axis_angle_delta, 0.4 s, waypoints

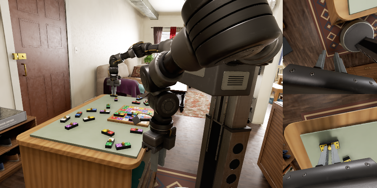R 433 -711 41, 0 0 -100, -91 43 0, 10. L 372 276 67, 0 0 -100, -83 -55 0, 26. Base. Camera 545 701 413, -24 -94 -25, -97 23 5

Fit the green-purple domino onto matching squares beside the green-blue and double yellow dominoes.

right position: -0.1 1.8 4.7; rotation: -0.02 -0.03 1.00 3.3; gripper: 0.0
left position: 0.0 0.0 0.0
base: 0.0 0.0 0.0
